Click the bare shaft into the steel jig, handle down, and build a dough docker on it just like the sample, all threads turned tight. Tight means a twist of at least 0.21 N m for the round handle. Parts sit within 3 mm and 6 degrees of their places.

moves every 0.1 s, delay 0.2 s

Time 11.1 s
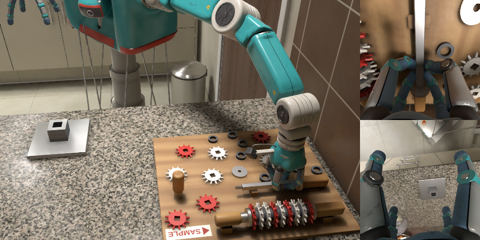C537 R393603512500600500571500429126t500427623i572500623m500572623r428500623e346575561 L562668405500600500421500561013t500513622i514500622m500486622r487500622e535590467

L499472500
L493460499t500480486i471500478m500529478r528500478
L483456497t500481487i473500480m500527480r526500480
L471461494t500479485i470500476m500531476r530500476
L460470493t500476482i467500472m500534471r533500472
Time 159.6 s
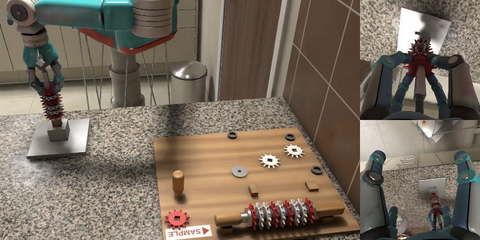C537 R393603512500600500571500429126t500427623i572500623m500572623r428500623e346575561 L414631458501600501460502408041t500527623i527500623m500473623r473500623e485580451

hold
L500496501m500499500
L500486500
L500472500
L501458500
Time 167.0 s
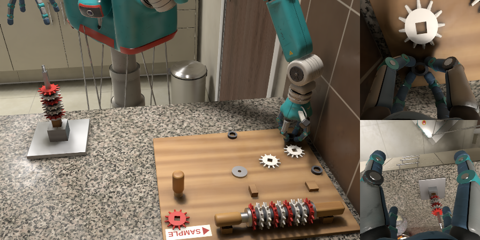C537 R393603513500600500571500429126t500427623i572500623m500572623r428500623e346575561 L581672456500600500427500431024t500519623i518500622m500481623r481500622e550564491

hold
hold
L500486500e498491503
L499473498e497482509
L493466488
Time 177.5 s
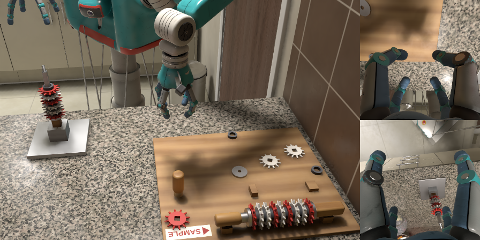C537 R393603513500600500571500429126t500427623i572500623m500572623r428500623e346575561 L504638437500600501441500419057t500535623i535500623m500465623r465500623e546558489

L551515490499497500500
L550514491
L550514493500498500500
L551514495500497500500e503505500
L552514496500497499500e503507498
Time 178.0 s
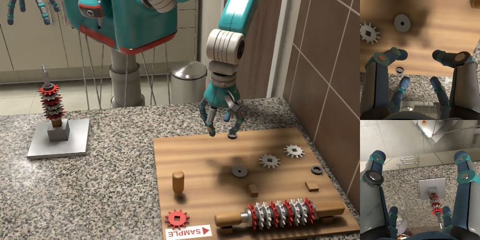C537 R393603513500600500571500429126t500427623i572500623m500572623r428500623e346575561 L529646432500600500445500417057t500535623i535500623m500465623r465500623e547557492

L551513497500498499500e502508496
L547515498500498500500
L539520499
L527524500500499499500
L514524500
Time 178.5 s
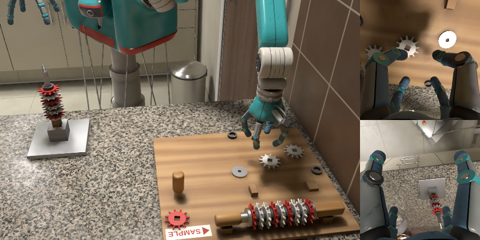C537 R393603513500600500571500429126t500427623i572500623m500572623r428500623e346575561 L555654430499600500449500414057t500535623i535500623m500465623r465500623e548561490

L506518500
hold
L501501501
L500499501
hold
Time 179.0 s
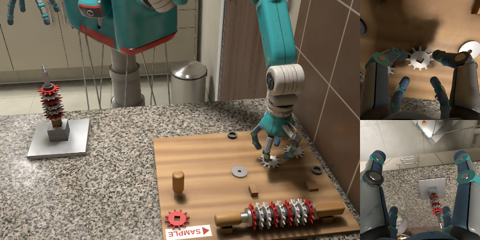C537 R393603512500600500571500429126t500427623i572500623m500572623r428500623e346575561 L561664430500600500449500414057t500535623i535500623m500465623r465500623e546566484

hold
hold
L500499501
hold
L500499500
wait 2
L500506501500500501500
L500513502500499501500
L501514501
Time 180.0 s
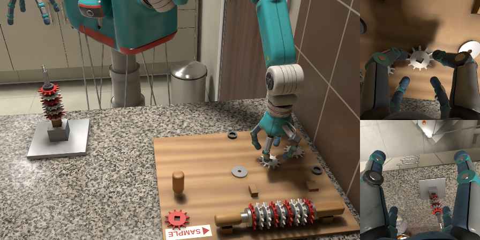C537 R393603513500600500571500429126t500427623i572500623m500572623r428500623e346575561 L561664430500600500449500414057t500535623i535500623m500465623r465500623e546566484

L501511501
L500509501
L500507501
L500504500
hold
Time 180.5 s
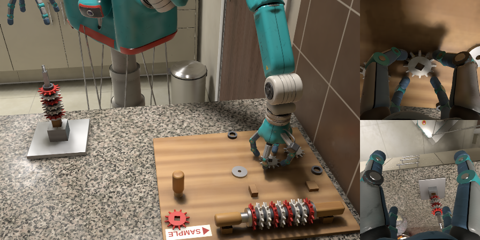C537 R393603513500600500571500429126t500427623i572500623m500572623r428500623e346575561 L561671430500600500450500413057t500535623i535500623m500465623r465500623e544569481

hold
Lt500497501i497500501m500504501r503500501
Lt500489500i489500500m500512500r511500500
hold
L500501501t500488500i488500500m500512500r512500500
Lt500495500i495500500m500505500r505500500
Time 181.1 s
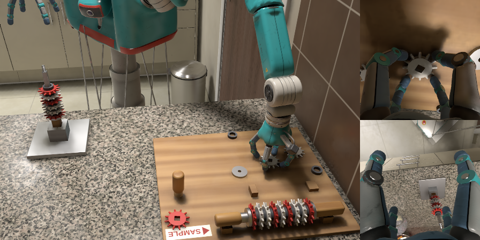C537 R393603513500600500571500429126t500427623i572500623m500572623r428500623e346575561 L561672430500600500450500413050t500532623i533500623m500468624r467500623e544569480

Lt500495500i495500500m500506500r505500500
Lt500497499i497500499m500504499r502500499
Lt500492497i489500496m500511496r510500496
Lt500487495i482500493m500519492r517500493
Lt500483492i478500490m500523489r521500490
Lt500484493r520500491
Lm500521490
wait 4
L500488500
L497474500
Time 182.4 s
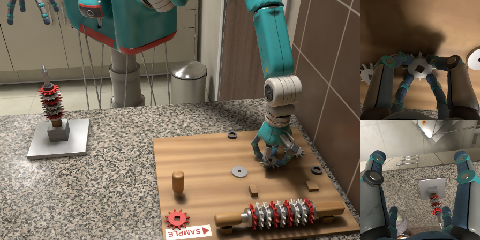C537 R393603513500600500571500429126t500427623i572500623m500572623r428500623e346575561 L561672430500600500450500413034t500524623i524500623m500476623r476500622e544569480

L485464497500499500500
L471463493500498500500
L460470490500497500500
L452477488500496500500
L449481490500496500500
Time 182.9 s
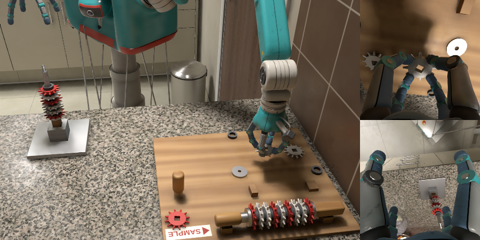C537 R393603513500600500571500429126t500427623i572500623m500572623r428500623e346575561 L554659429500600500451500413034t500523623i524500623m500476623r476500622e546563486

L449481492500497500500
L448481493500497501500
L447481495500496501500
L447481497500496500500
L447481499500496500500
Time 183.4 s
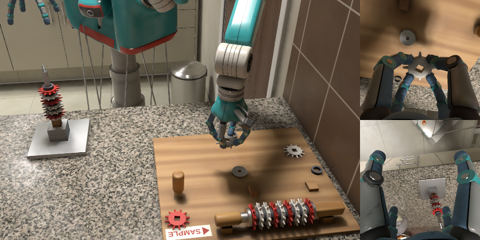C537 R393603513500600500571500429126t500427623i572500623m500572623r428500623e346575561 L527648423500600500457500410034t500523623i524500623m500476623r476500622e545562485

L448481502500496500500
L448480504501496500500
L448480505501497500500
L447481507500497501500
L449481509500496501500
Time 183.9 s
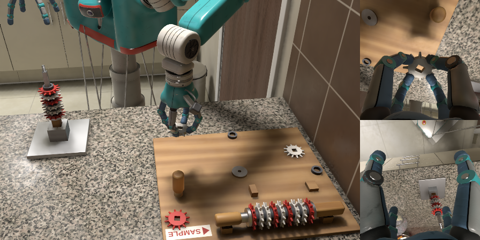C537 R393603513500600500571500429126t500427623i572500623m500572623r428500623e346575561 L498638423500600501464501407034t500523623i524500623m500476623r476500622e540565478

L449480511500496500500
L450481513500496500500e475506479
L450480515500496500500
L451479517500497500500
L452481519501497500500
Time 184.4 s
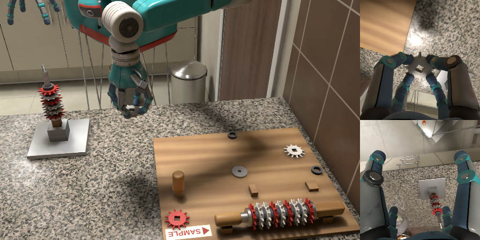C537 R393603512500600500571500429126t500427623i572500623m500572623r428500623e346575561 L467627429500600501471501404034t500523623i524500623m500476623r476500622e527570465

L452481521501496500500
L452480523500496500500
L453479524500496501500
L455479526500496501500e461495490
L457479528500496500500e459492493
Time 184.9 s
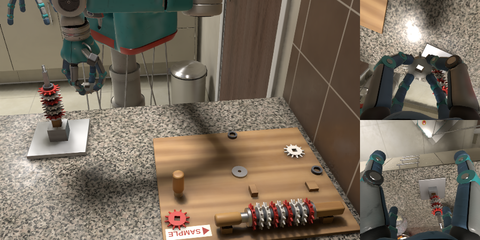C537 R393603512500600500571500429126t500427623i572500623m500572623r428500623e346575561 L443617439501600502477502403034t500523623i524500623m500476623r476500622e511571457

L459481528500497500500e459491496
L463486526501497500500e462496497
L471493522501497500500i480501491r519501492e470497499
L482505514e482502499
L492513507
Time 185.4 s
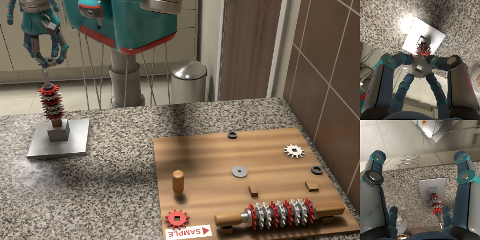C537 R392603513500600500571500429126t500427623i572500623m500572623r428500623e346575561 L419608453501600502483502401034t500523623i524500623m500476623r476500622e490568453

L499511503
hold
hold
hold
hold
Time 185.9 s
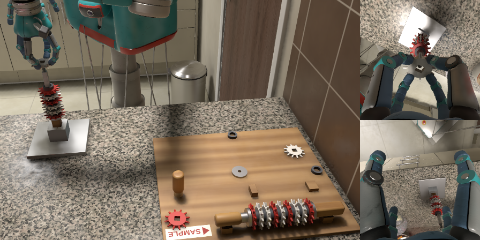C537 R393603512500600500571500429126t500427623i572500623m500572623r428500623e346575561 L414612457501600503485503401034t500523623i524500623m500476623r476500623e485570453

hold
L501498500
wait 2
L501499501
hold
Li480501491r518501493
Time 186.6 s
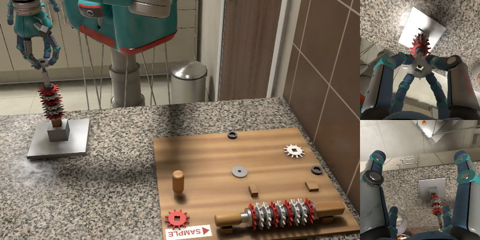C537 R393603512500600500571500429126t500427623i572500623m500572623r428500623e346575561 L414612457501600503485503401034t500523623i524500623m500476623r476500623e485570453

L500503503499499500500i480501491r518501493
L499508505i480501491r519501493
L499509504i480501491r519501492
L499508501i480501491r519501492
L500506500i480501491r519501492
